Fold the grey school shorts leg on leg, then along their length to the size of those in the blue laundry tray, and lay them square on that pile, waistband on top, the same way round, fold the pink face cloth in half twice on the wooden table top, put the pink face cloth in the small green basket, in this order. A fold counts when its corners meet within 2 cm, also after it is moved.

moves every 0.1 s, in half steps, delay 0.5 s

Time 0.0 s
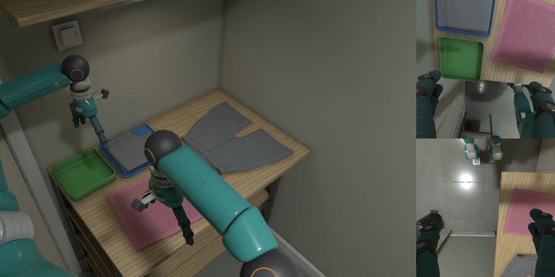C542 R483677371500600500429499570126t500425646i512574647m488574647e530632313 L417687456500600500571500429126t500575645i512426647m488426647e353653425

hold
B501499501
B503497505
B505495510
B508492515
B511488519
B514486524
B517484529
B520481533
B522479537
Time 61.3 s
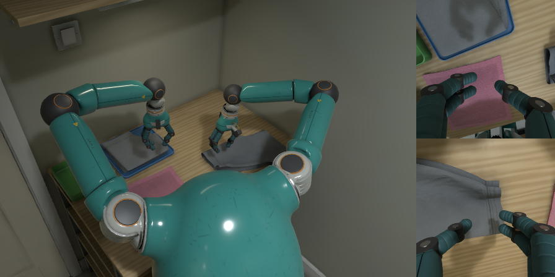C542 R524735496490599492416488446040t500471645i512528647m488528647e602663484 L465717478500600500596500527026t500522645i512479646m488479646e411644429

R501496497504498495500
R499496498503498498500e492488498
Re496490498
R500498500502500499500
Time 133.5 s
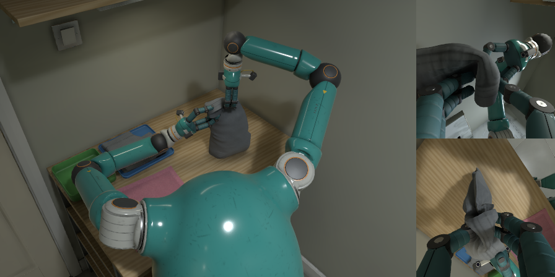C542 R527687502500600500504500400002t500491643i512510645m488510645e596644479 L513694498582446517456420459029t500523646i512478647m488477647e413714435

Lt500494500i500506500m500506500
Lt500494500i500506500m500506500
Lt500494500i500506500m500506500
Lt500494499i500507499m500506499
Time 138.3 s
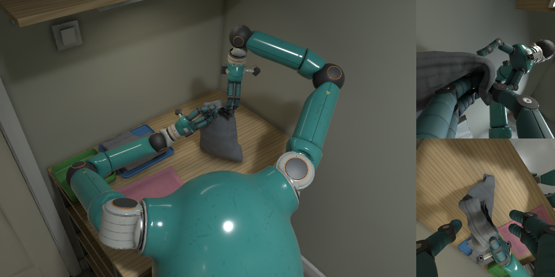C542 R528681502494600501504501400070t500455645i512543646m488543646e599644477 L514692499584453528464414464000t500508646i512493647m488494647e409713432

R503486505501500504500 L500486507480488509500
R503486505499500503500 L500486507480488509500i500521489
R502486503499500503500 L500486507478488510500
R502486503499500506500 L498484508477490509500
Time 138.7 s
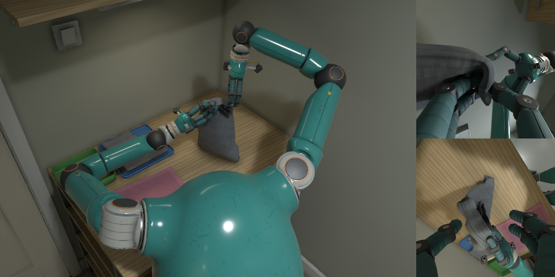C542 R528678503491600500505500400070t500455645i512543646m488543646e600644477 L513689501584464542474407473000t500508646i512493647m488495647e406713429

R503486505499500506500 L500484510477490509500
R505486507501500504500 L500484510474490508500
R503486505501498504500 L500484510474490508500
R502486506501498504500 L500484510473492507500
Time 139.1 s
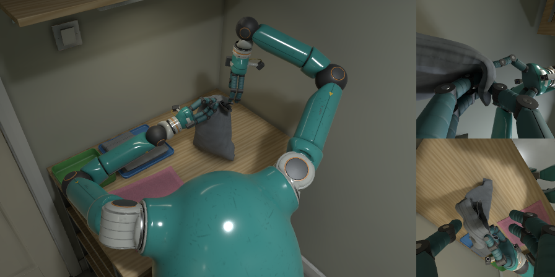C542 R529675504488599500505500400070t500455645i512543646m488543646e600643476 L513687503582479554483402487000t500507646i512493647m488495647e408721427

R503488508501500504500 L500484510473494507500e507466527
R503486508498500504500e501494494 L500482510473494507500e504456527
R505486507498500504500 L500482510472494505500e505454525
R503486508501500504500 L500482510472496502500
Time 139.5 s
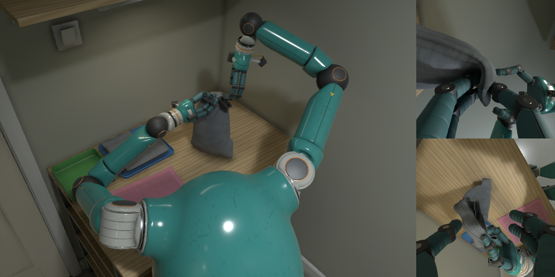C542 R530672505484599500505500400070t500455645i512543646m488543646e601643476 L513684505578495562490401505000t500507646i512492647m488495647e414724430

R503488508501500504500 L499484513471496503500
R503486508501500504500 L501484512470498502500
R504486509501500504500 L501482512471498501500
R504486509501500504500 L498484511471500501500
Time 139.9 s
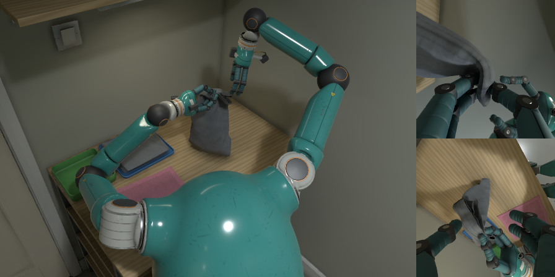C542 R530669507481598499505500400070t500455645i512543646m488543646e602642475 L513680507576512564493404525000t500507646i512492647m488495647e416716436

R503488508499500506500 L498482511470500499500
R501488509 L499482513469500497500
R502488510501500504500 L501484512471500496500
R502486510501500504500 L500486510469502494500
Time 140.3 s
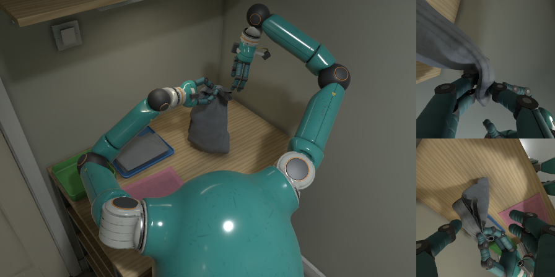C542 R531666508477597499505500400070t500455645i512543646m488543646e602642475 L513677509574527561494412546000t500507645i512492647m488495647e418706441

R504486509501500504500 L498484511469502494500
R502488510501500504500 L498484511471502493500
R502488510498500504500 L499486513472504491500
R502488510498500504500 L501486512472504491500
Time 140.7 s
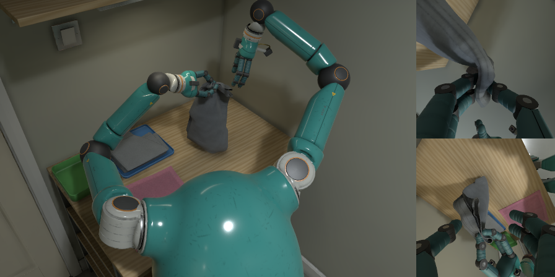C542 R531663510475597499505500400070t500455645i512543646m488543646e602642475 L513674511575538554493423563000t500507645i512492647m488495647e420699444

R502490510501500504500 L498486511472504491500
R504490509501500504500 L498486508472504491500
R504490509 L498488511473504489500
R502490510499500503500 L500488510473504489500
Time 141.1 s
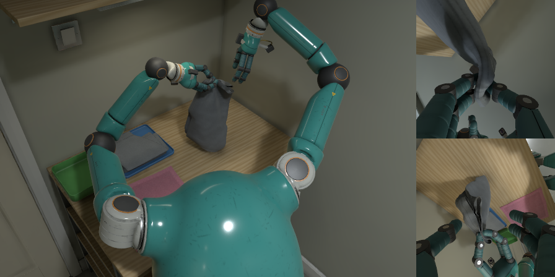C542 R532660513471596498505500400070t500455645i512543646m488543646e601642475 L513671514579546541491442581000t500507645i512493647m488495647e426692448

R501490512501500504500 L500490510473504489500
R502490510501500504500 L498490508475504488500
R502490510 L498492508476504487500
R502490510499500503500 L498490508479504488500
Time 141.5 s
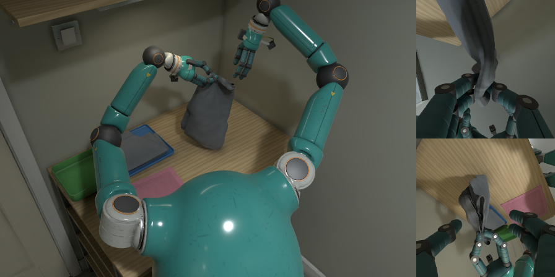C542 R533658515468595498505500400070t500455645i512543646m488543646e601642475 L513668515583548530490460591000t500507645i512493647m488495647e429688449

R501490509501500504500 L498492508479504488500
R503492508 L498492508479504488500
R503492508499500503500 L500494507480502489500
L501494504488502494500
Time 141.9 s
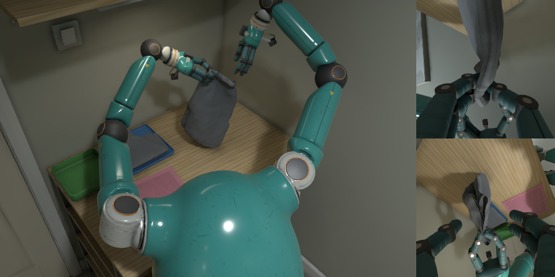C542 R533655518466594498506500400070t500455645i512543646m488543646e599642476 L513666517588544516491482598000t500507645i512493647m488495647e436683452

hold
R500500500
hold
hold
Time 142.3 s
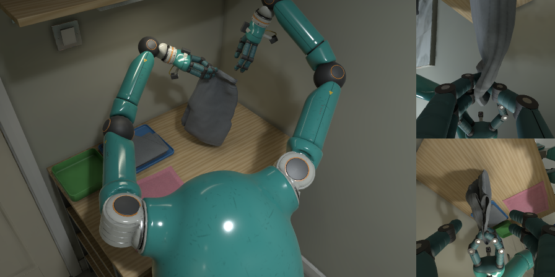C542 R534653519463593498506500400070t500455645i512543646m488543646e598641476 L513664519592538507493498600000t500507645i512493647m488495647e440680453

hold
hold
hold
hold
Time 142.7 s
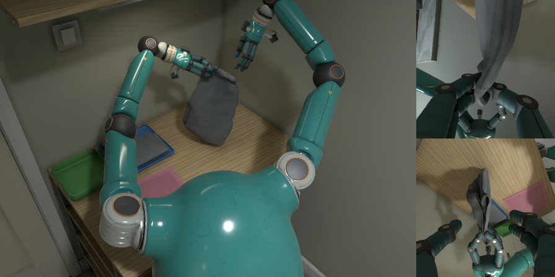C542 R534653520463593498506500400070t500455645i512543646m488543646e598641476 L513664519593537506494500600000t500507645i512493647m488495647e441679453

hold
hold
hold
hold
hold
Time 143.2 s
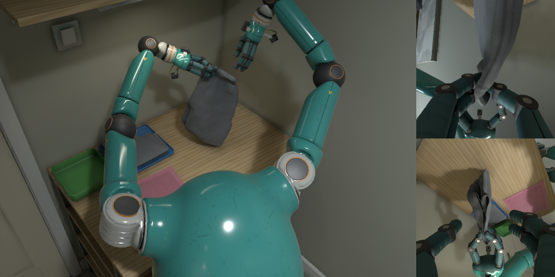C542 R534653520463593498506500400070t500455645i512543646m488543646e598641476 L513664519593537506494500600000t500507645i512493647m488495647e441679453

hold
hold
hold
hold
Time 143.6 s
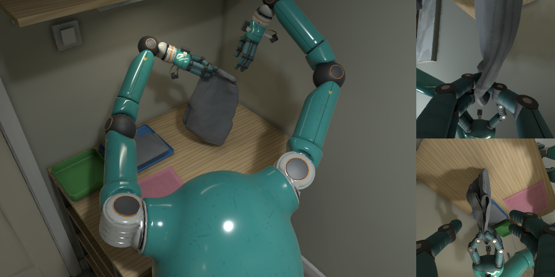C542 R534653520463593498506500400070t500455645i512543646m488543646e598641476 L513664519593537506494500600000t500507645i512493647m488495647e441680453

hold
hold
hold
hold
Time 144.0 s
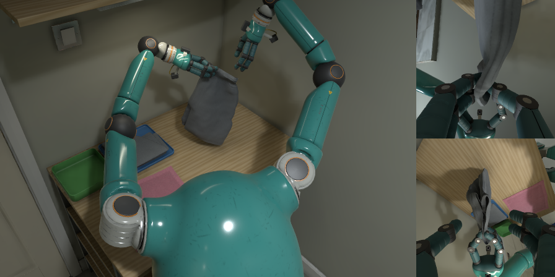C542 R534653520463593498506500400070t500455645i512543646m488543646e598641476 L513664519593537506494500600000t500507645i512493647m488495647e441680453

hold
hold
hold
R498506501
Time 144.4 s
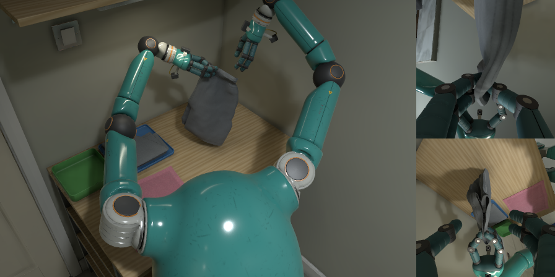C542 R534653520463593498506500400070t500455645i512543646m488543646e598641476 L513664519593537506494500600000t500507645i512493647m488495647e441680453

R497514502499500503500
R495522503
R492526503501500504500
R491528504501500504500e513510498
R490530502501500504500e513510498
R488532501499500506500e513512498
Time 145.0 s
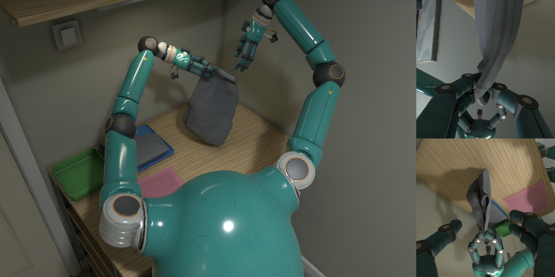C542 R533654520463593498506500400070t500455645i512543646m488543646e598642477 L513664519593537506494500600000t500507645i512493647m488495647e441679453

R487536502499500506500
R487536502501500504500
R487534502501500504500
R487532502499500506500
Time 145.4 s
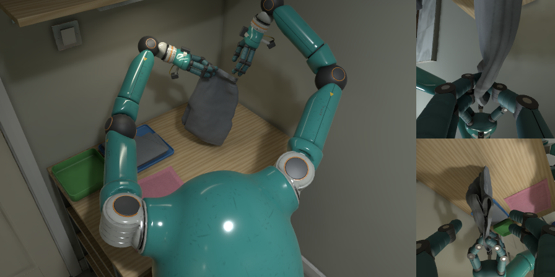C542 R532660521460592498506500400070t500455645i512543646m488543646e601645477 L513664519593537506494500600000t500507645i512493647m488495647e441680453

R487528499499500506500
R489524498
R493518500
R496510501501500502500
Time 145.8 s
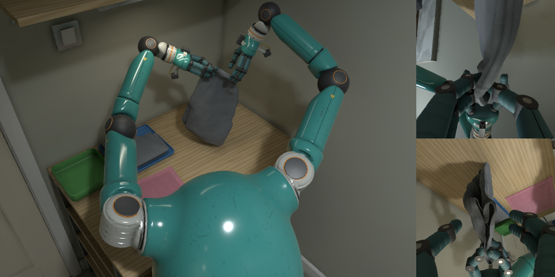C542 R529668521457590498506500400070t500455645i512543646m488543646e604648477 L513664519593537506494500600000t500507645i512493647m488495647e441680453

hold
hold
hold
hold
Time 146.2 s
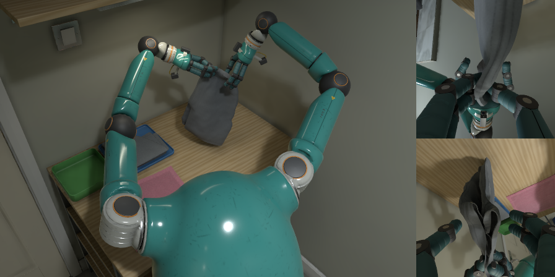C542 R526673521454589498506500400070t500455645i512543646m488543646e605650477 L513664519593537506494500600000t500507645i512493647m488495647e441680453

Rt500506500i500495500m500495500
hold
Ri500495500m500495500
Rt500505500i500495500m500495500
Rt500505500i500495500m500495500
Rt500505500i500495500m500495500
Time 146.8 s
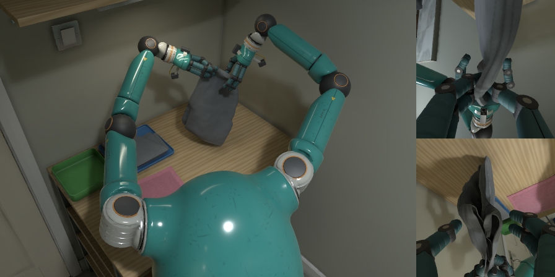C542 R525674521453588498505501400069t500456645i512543646m488542646e605651477 L513664519593537506494500600000t500507645i512493647m488495647e441680453

Rt500505500i500495500m500495500
Rt500505500i500495500m500495500
Rt500504500i500495500m500495500
Rt500504500i500495500m500495500
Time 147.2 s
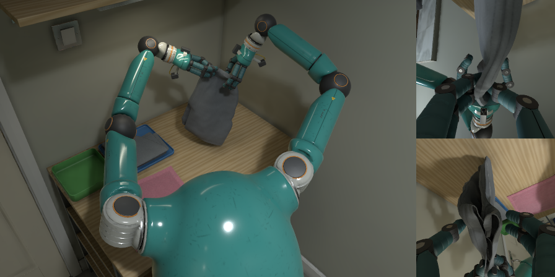C542 R525674521453588498505501400057t500462645i512537647m488537646e605651477 L513664519593537506494500600000t500507645i512493647m488495647e441680453

Rt500504500i500495500m500495500
Rt500504500i500495500m500495500
Rt500504500i500495500m500495500
Rt500504500i500495500m500495500
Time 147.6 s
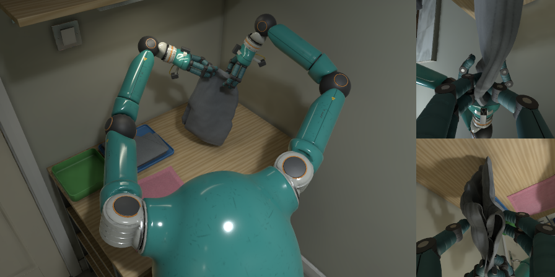C542 R525674521453588498505501400045t500469645i512531647m488531647e605651477 L513664519593537506494500600000t500507645i512493647m488495647e441680453

Rt500504500i500495500m500495500
Rt500504500i500495500m500495500
Rt500504500i500495500m500495500
Rt500504500i500495500m500495500
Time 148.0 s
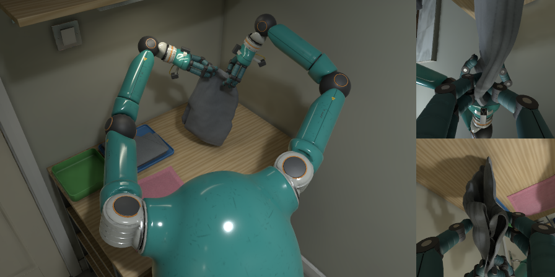C542 R525674521453588498505501400035t500473645i512525647m488525646e605651477 L513664519593537506494500600000t500507645i512493647m488495647e441680453

Rt500504500i500495500m500495500
Rt500504500i500495500m500495500
Rt500504500i500495500m500495500
Rt500505500i500495500m500495500
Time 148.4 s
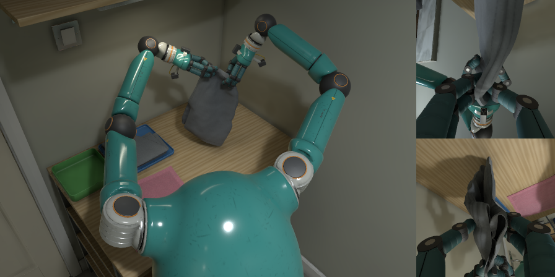C542 R525674521453588498505501400024t500478645i512520647m488519647e605651477 L513664519593537506494500600000t500507645i512493647m488495647e441680453

Rt500505500i500495500m500495500
Rt500505500i500495500m500495500
Rt500505500i500495500m500495500
Rt500505500i500494500m500495500
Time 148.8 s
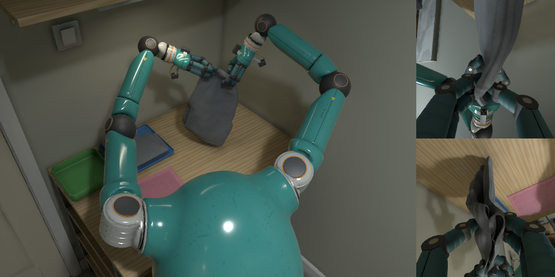C542 R525674521453588498505501400015t500482645i512514647m488514647e605651477 L513664519593537506494500600000t500507645i512493647m488495647e441680453

Rt500505500i500494500m500494500
Rt500506499i500494499m500494499
Rt500502499i500493499m500493499
Rt500511495i500491496m500491496
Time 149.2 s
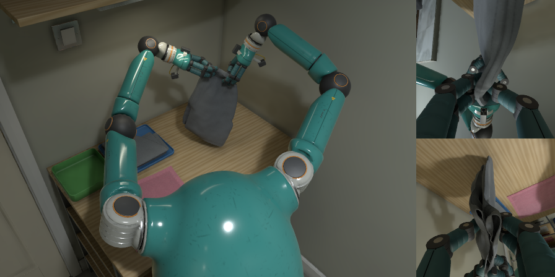C542 R525674521453588498505501400004t500487646i512509647m488509647e605651477 L513664519593537506494500600000t500507645i512493647m488495647e441680453

Rt500521490i500484492m500484492
Rt500528484i500479488m500479488
Rm500480489
hold
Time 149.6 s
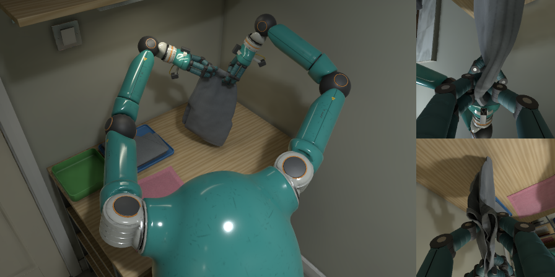C542 R525674521453588498505501400001t500488647i512507648m488506648e605651477 L513664519593537506494500600000t500507645i512493647m488495647e441680453

Rt500526485
hold
hold
hold
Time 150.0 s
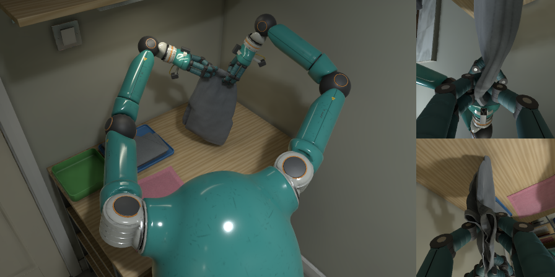C542 R525674521453588498506501400000t500489646i512504647m488505647e605651477 L513664519593537506494500600000t500507645i512493647m488495647e441680453

hold
hold
hold
hold
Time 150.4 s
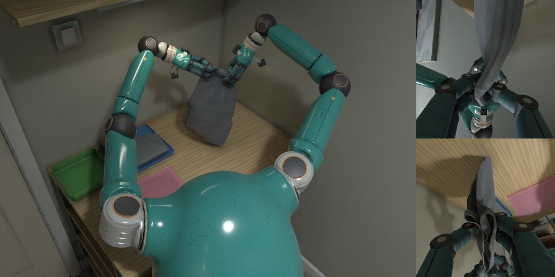C542 R525674521453588498506501400000t500489646i512504647m488505647e605651477 L513664519593537506494500600000t500507645i512493647m488495647e441680453

hold
hold
hold
hold
hold
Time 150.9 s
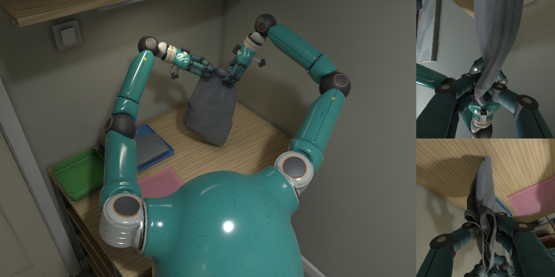C542 R525674521453588498506501400000t500489646i512504647m488505647e605651477 L513664519593537506494500600000t500507645i512493647m488495647e441680453

Lm500519490
Lt500488493i500509495m500508496
Lt500519503i500480502m500478503
Lt500540503i500458501m500456502
Lt500548501i500451499m500448499
R500500500 Li500464498m500463497
L500502500t500520497i500482497
Lt500509498
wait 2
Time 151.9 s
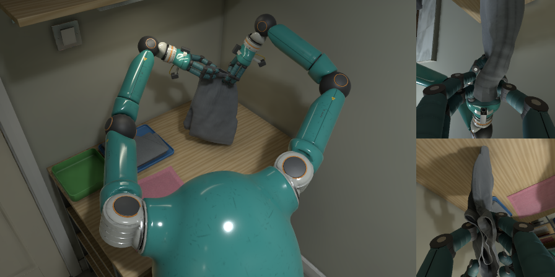C542 R525674521454589498506501400000t500489646i512504647m488505647e605651477 L513663519593537506494500600045t500531649i512468650m488469650e441680453

hold
hold
hold
hold
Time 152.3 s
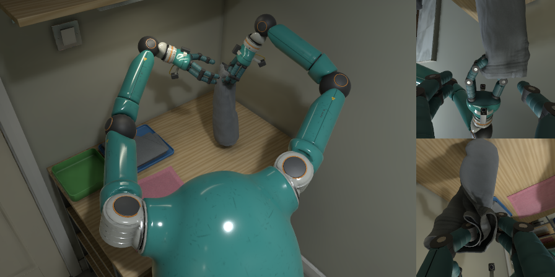C542 R525674521454589498505501400000t500490646i512504647m488505647e605651477 L513664519593537506494500600099t500558646i512442647m488442647e441680453

hold
hold
hold
L494498499499500503500
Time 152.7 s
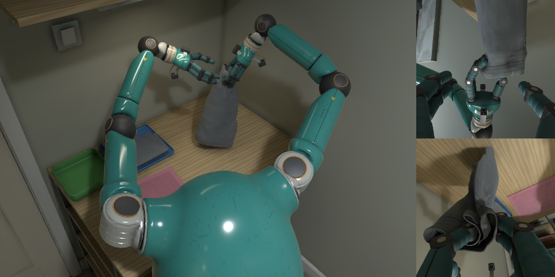C542 R525674521453588498506501400000t500490646i512504647m488505647e605651477 L513664519593537506494500600100t500559646i512442647m488442647e441680453

L489494498500500507500
L483492497500500510500
L482494498498500511500
L479498498499500513500
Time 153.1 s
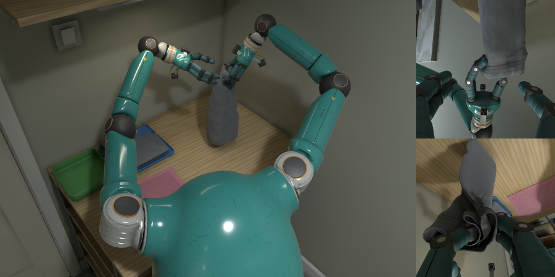C542 R525674521454589498505501400000t500490646i512504647m488505647e605651477 L513664519593537506494500600100t500559646i512442647m488442647e441680453

L479498498499502513500
R499500503499500498500 L476500497499502513500
R501500504501500497500 L475502495500500514500
R500498507502500496500 L472506495500500517500
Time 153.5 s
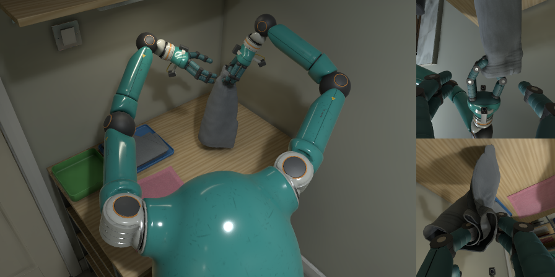C542 R525674521453588498506501400000t500490646i512504647m488505647e605651477 L509663519590543506494500600100t500559646i512442647m488442647e441676453

R500496507503500493500 L472506495499502516500
R500498510502502492500 L474510494499502516500
R500500510502502492500 L471516493500500517500
R501498512504500492500 L471520493501500519500
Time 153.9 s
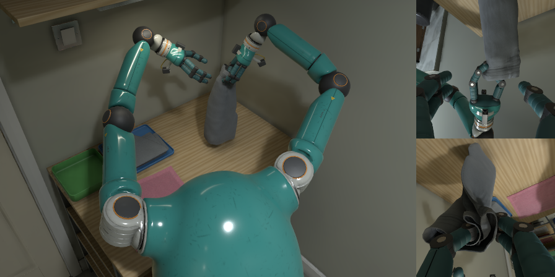C542 R525675521454589498506500400000t500490646i512504647m488505647e605651477 L505663518586551505495500600100t500559646i512442647m488442647e441672452

R501496512504500492500 L473522492498500518500
R499498513503502491500 L474526491498500518500
R499498513504502488500 L472528491499502520500
R500498514504502488500 L472534491498502518500
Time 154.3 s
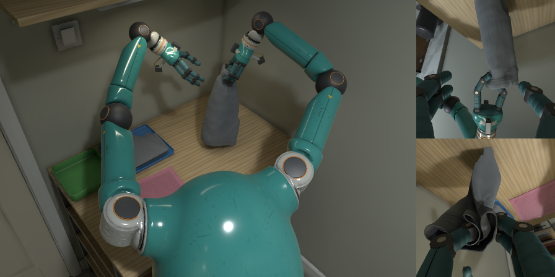C542 R526674524460591499505501400000t500490646i512504647m488505647e602649479 L498666517578563504495499600100t500559646i512442647m488442647e439668451

R500498514505502489500e481488504 L473538489498502518500
R500498514505502489500e480486502 L476542490499500520500
R500496514504502488500 L478542489501500519500
R500500514504502488500 L480548489500502517500
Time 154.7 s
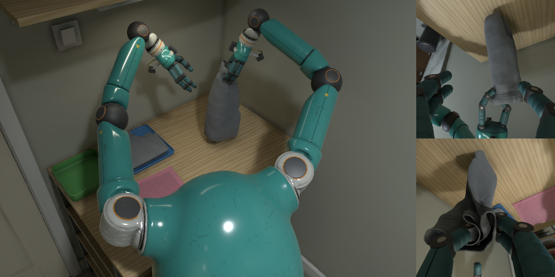C542 R526674526467594502504504400000t500490646i512504647m488504647e598648480 L491672515568573504496499600100t500559646i512442647m488442647e436668450

R499498516504500488500 L480546489498502518500
R501498516504500488500 L485550489498502518500
R500498514505502489500 L488552489500500517500
R500498514503502491500 L489552491500500517500e485516496
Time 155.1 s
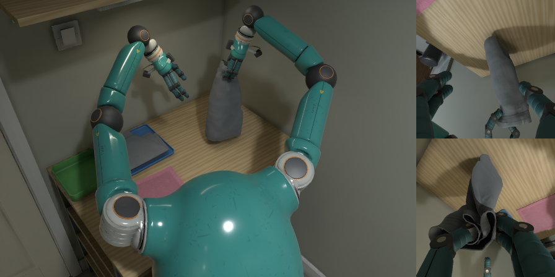C542 R526674530475597505503506400000t500489646i512504647m488504647e593646481 L485681513557582503496499600100t500559646i512442647m488442647e431671450

R500498514503502491500 L489550491499502516500e488512496
R499498513505502489500 L493550490499502516500e489516495
R501500512505502489500 L496554491499500516500e491518497
R498496511503500491500 L497550492500500514500e494518499
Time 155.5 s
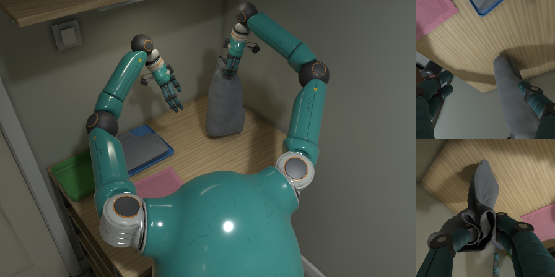C542 R526674533484598508503509400000t500489646i512504647m488504647e587644482 L482692510545589502497499600100t500559646i512442647m488442647e428676449

R501498512503500491500 L497548492499500513500
R500498510503500491500 L500544493499500513500
R501500509503502493500 L501542494499502513500
R500500507501502494500 L503538493500502510500
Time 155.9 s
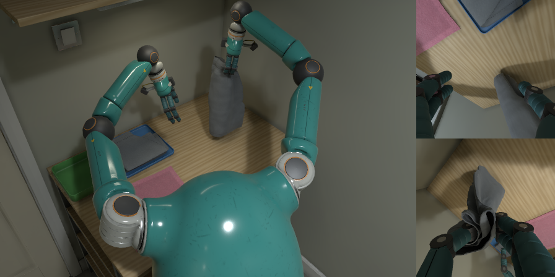C542 R526674536491599511503511401000t500489646i512504647m488504647e583643483 L480704509534594501498500600100t500559646i512442647m488442647e425679448

R500500507501500494500 L503536493498500508500
L501522497499500506500
L502508499
R500498500
